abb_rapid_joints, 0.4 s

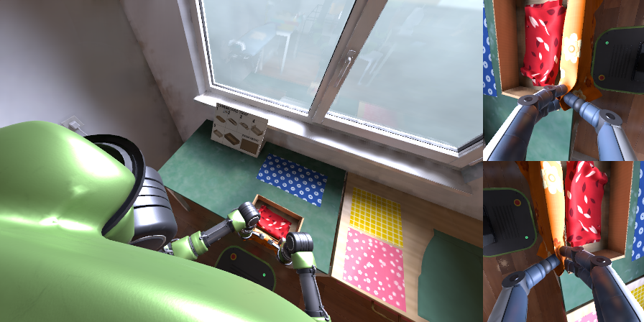R joints -29 -26 114 15 -104 31, 273 -96 122, 33 8 -94, 94 -5 33, 0, tips 0 -12 143, 12 2 145, -12 4 144. L joints -33 -22 112 15 -106 30, 281 71 122, 32 -10 -94, -94 5 -32, 0, tips 0 9 143, 12 -2 147, -12 -9 142. Torso joints 775. Base. Camera 94 32 1010, 50 25 -83, 45 -89 0
T_ROB_R: MoveAbsJ [-29.3,-25.7,114.0,15.0,-103.6,31.2], vmax, fine, tool0;
T_ROB_R: g_MoveTo 0.0;
T_ROB_R: Set_thumb [0.0,-12.1,142.8];
T_ROB_R: Set_index [11.5,2.0,145.0];
T_ROB_R: Set_middle [-11.5,3.9,144.1];
T_ROB_L: MoveAbsJ [-33.4,-22.2,111.7,14.5,-105.6,30.1], vmax, fine, tool0;
T_ROB_L: g_MoveTo 0.0;
T_ROB_L: Set_thumb [0.0,9.2,142.7];
T_ROB_L: Set_index [11.5,-2.5,147.0];
T_ROB_L: Set_middle [-11.5,-9.0,142.2];
Set_torso [775.4];
Set_base [0.0,0.0,0.0];

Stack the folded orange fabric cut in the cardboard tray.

T_ROB_R: MoveAbsJ [-23.3,-18.5,107.4,14.3,-107.7,25.9], vmax, fine, tool0;
T_ROB_R: Set_thumb [0.0,10.9,130.2];
T_ROB_R: Set_index [11.5,-17.7,133.7];
T_ROB_R: Set_middle [-11.5,-12.8,135.1];
T_ROB_L: MoveAbsJ [-28.1,-15.0,104.6,14.0,-108.9,25.3], vmax, fine, tool0;
T_ROB_L: Set_thumb [0.0,-13.7,129.4];
T_ROB_L: Set_index [11.5,22.0,132.6];
T_ROB_L: Set_middle [-11.5,-1.9,139.1];
Set_base [0.0,0.1,0.0];
